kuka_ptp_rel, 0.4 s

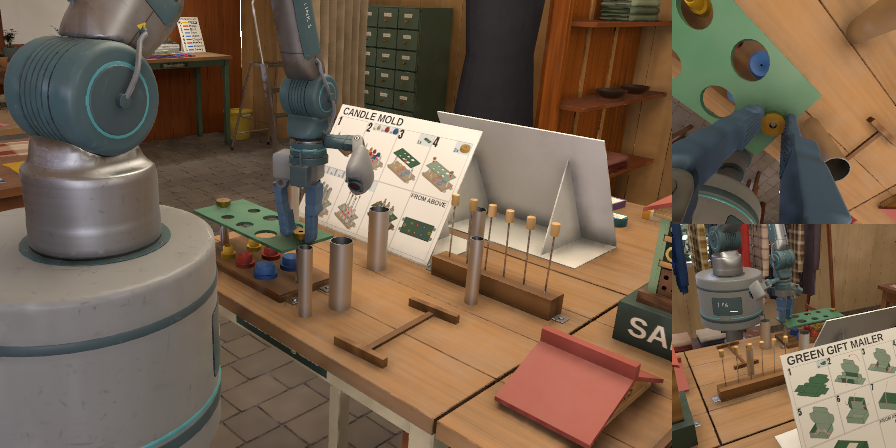R joints -38 38 124 -1 19 167, 378 267 115, 0 0 -100, 78 -63 0, 27. Torso joints 283. Base. Camera 60 -791 522, 31 89 -33, 95 -32 3

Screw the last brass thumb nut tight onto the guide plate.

PTP_REL {A1 -0.02, A2 0.08, A3 -0.19, A4 -0.07, A5 0.12, A6 -3.65}
GRIP(39.8)
